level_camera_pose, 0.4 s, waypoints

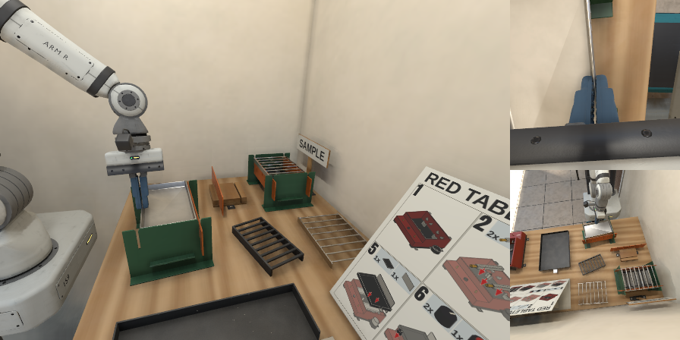R -247 290 489, 9 98 -20, -93 1 -36, 3. Camera 1258, 2 37 93, 100 -4 0
R438572372509598480407501464003

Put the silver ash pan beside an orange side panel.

R438582373510597478407502464000
